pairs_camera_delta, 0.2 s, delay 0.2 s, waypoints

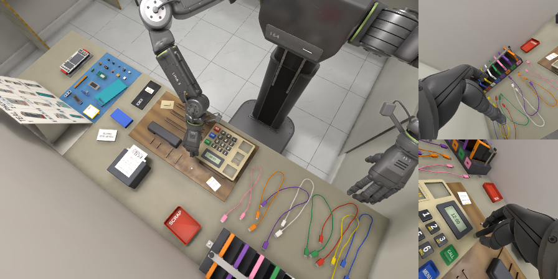R -49 37 869, 2 34 94, -26 91 -32, 17, tips 12 24 104, 20 55 105, 6 54 105, -8 34 55, -18 32 50. L 362 87 523, 3 36 93, 58 -77 27, 81, tips 13 10 103, 18 -89 104, 3 -90 105, -11 -90 102, -24 -88 86. Base. Camera 1738, -3 -36 -93

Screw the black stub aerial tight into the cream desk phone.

R: position x=-1 y=+1 z=-1 rotation rx=-1.8 ry=-8.8 rz=-23.9 grip=-1 thumb thumb_x=+0 thumb_y=+0 thumb_z=+0 index index_x=+0 index_y=+0 index_z=+0 ring ring_x=+0 ring_y=+0 ring_z=-1 little little_x=+0 little_y=+0 little_z=+0 | L: position x=+0 y=+1 z=+0 | base forward=-1 left=-1 turn_left=+0.0
